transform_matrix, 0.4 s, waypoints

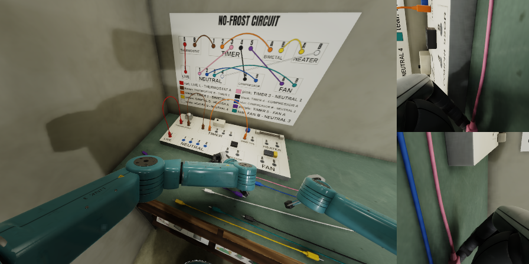R 400 -441 13, -18 -69 -71, 97 -26 0, 0, tips 15 38 124, 16 59 125, 6 44 69. L 503 -12 13, 18 68 -71, -97 25 0, 0, tips 15 -37 125, 16 -58 127, 7 -44 68. Base. Camera 146 8 524, 74 7 -66, 10 -100 0
right matrix: 0.185 0.966 -0.179 0.400 0.681 -0.257 -0.686 -0.441 -0.709 0.005 -0.706 0.013; gripper: 0.000; thumb: 0.015 0.038 0.124; index: 0.016 0.059 0.125; middle: 0.006 0.044 0.069
left matrix: -0.175 -0.968 0.182 0.503 -0.684 0.252 0.685 -0.012 -0.708 -0.005 -0.706 0.013; gripper: 0.000; thumb: 0.015 -0.037 0.125; index: 0.016 -0.058 0.127; middle: 0.007 -0.044 0.068
base: 0.000 0.000 0.000

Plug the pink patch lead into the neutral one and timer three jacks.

right matrix: 0.194 0.966 -0.168 0.400 0.728 -0.257 -0.636 -0.434 -0.658 0.002 -0.753 0.024; thumb: 0.016 0.050 0.120; index: 0.018 0.044 0.120; middle: 0.006 0.044 0.066
left matrix: -0.188 -0.969 0.161 0.503 -0.731 0.248 0.636 -0.008 -0.656 0.002 -0.755 0.023; thumb: 0.017 -0.052 0.119; index: 0.019 -0.041 0.120; middle: 0.007 -0.044 0.064
